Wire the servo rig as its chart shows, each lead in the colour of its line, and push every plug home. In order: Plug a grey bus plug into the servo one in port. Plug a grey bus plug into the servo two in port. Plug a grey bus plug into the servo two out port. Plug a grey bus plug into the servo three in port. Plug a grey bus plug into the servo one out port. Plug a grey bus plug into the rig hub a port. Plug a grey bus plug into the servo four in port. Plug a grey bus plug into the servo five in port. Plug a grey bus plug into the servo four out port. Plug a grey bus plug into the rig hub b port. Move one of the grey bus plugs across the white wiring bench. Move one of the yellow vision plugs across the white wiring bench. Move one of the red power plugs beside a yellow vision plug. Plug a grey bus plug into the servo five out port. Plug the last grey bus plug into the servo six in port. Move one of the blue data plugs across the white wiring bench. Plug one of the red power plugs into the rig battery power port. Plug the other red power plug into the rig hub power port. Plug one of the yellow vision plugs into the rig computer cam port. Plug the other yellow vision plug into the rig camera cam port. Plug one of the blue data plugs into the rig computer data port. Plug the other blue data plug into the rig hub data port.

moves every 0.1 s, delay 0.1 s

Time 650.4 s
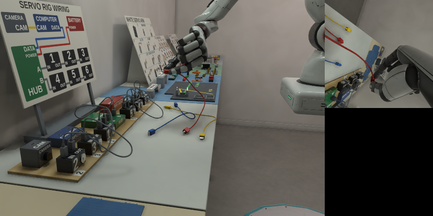C516 R506535487419543459549508413000t528555675i531587679m508553598r486552585l470552579e614426525

R482541475499491492500
R482542475500492493500
R483542477500493495500
R485544481500495498500
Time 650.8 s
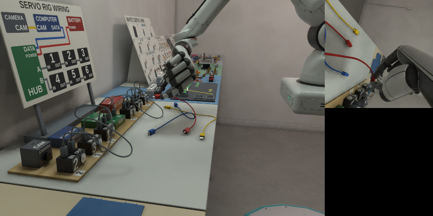C516 R499554475431551449560501420000t528555675i531587679m508553598r486552585l470552579e593439524

R487543487499498501500
R491534492
R494523497499501502500
R498511499
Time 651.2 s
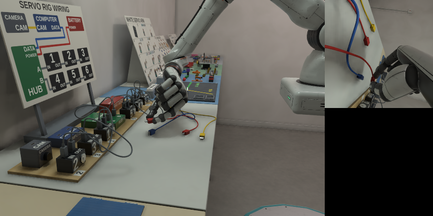C516 R493572469433550445563500423000t528555675i531587679m508553598r486552585l470552579e578455523

hold
hold
hold
hold
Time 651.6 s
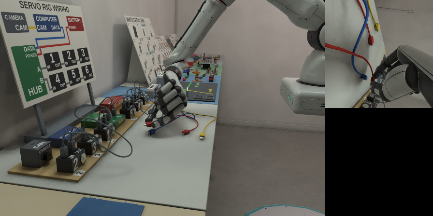C516 R493573469433550446563500422000t528555675i531587679m508553598r486552585l470552579e578455523

hold
R501499501
R501499502
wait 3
R500504501t504508497
